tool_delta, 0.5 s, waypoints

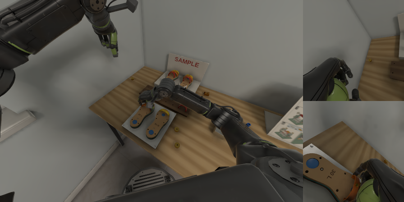R -33 481 374, 0 100 1, -84 -1 55, 41, tips 15 8 124, 15 82 125, 6 45 63, -10 42 56, -22 42 51. L -155 201 452, 0 100 0, 19 0 -98, 16, tips 17 -25 106, 17 -69 107, 6 -44 74, -10 -40 66, -21 -39 59. Base. Head -11 49. Camera 533, 0 75 66, 100 0 0

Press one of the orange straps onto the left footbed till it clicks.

R500498496501501500484t502525497i502479497m500500500r500500501l501499501 L500498501500500500501t499500500i500500500m500500500r500500500l500500500 B500500500
